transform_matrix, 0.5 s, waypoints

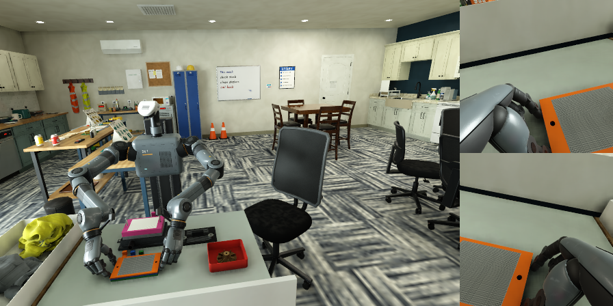R 752 -128 815, 0 44 -90, 98 -16 -8, 28, tips 17 16 123, 26 76 125, 6 44 75, -13 40 67. L 752 73 815, 0 -43 -90, -99 -14 6, 28, tips 15 -15 124, 26 -76 125, 6 -44 75, -13 -40 67. Base. Camera 1587 236 1491, -95 14 -28, 15 99 -4
right matrix: 0.178 0.984 -0.001 0.752 0.881 -0.159 0.445 -0.128 0.438 -0.080 -0.896 0.815; gripper: 0.028; thumb: 0.017 0.016 0.123; index: 0.026 0.076 0.125; middle: 0.006 0.044 0.075; ring: -0.013 0.040 0.067
left matrix: 0.152 -0.988 0.004 0.752 -0.890 -0.139 -0.435 0.073 0.430 0.062 -0.901 0.815; gripper: 0.028; thumb: 0.015 -0.015 0.124; index: 0.026 -0.076 0.125; middle: 0.006 -0.044 0.075; ring: -0.013 -0.040 0.067
base: 0.000 0.000 0.000

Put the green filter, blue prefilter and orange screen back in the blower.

right matrix: 0.174 0.985 -0.003 0.753 0.871 -0.152 0.466 -0.123 0.459 -0.084 -0.885 0.814; index: 0.026 0.077 0.126; ring: -0.013 0.040 0.066
left matrix: 0.148 -0.989 0.003 0.753 -0.881 -0.133 -0.454 0.068 0.450 0.065 -0.891 0.814; gripper: 0.026; thumb: 0.017 -0.019 0.123; index: 0.026 -0.077 0.124; middle: 0.006 -0.043 0.075
